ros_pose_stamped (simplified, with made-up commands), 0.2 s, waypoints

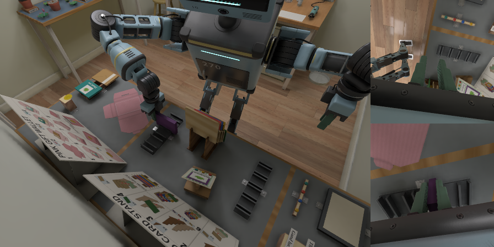R 418 -204 55, 0 -1 -100, -99 14 0, 16. L 380 408 301, 0 0 -100, 99 -16 0, 22. Base. Camera 890 211 785, -54 -29 -79, -44 90 -3
right_pose: {position: {x: 0.4179, y: -0.2045, z: 0.0552}, orientation: {x: 0.655, y: -0.756, z: 0.002, w: 0.002}}
right_gripper: {position: 0.0158}
left_pose: {position: {x: 0.3797, y: 0.4083, z: 0.3007}, orientation: {x: 0.762, y: 0.648, z: -0.001, w: 0.000}}
left_gripper: {position: 0.0222}
base: {forward: 0.0000, left: 0.0000, turn_left: 0.000}

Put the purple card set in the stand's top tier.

right_pose: {position: {x: 0.4179, y: -0.2045, z: 0.0587}, orientation: {x: 0.654, y: -0.756, z: 0.002, w: 0.001}}
right_gripper: {position: 0.0129}
base: {forward: 0.0001, left: 0.0000, turn_left: 0.000}
